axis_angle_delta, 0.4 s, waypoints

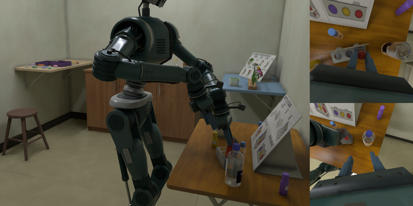R 412 -289 236, 38 23 -90, 52 -85 0, 50. L 480 -142 119, 34 -2 -94, -5 -100 0, 21. Base. Camera 542 -1323 576, -32 92 -25, 94 33 2

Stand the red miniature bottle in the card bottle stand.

right position: 0.0 0.0 0.0; rotation: -0.47 -0.65 0.60 0.9
left position: 0.0 -0.1 -3.7; rotation: 0.00 -0.92 -0.38 0.1; gripper: 0.0
base: -0.1 0.0 0.0
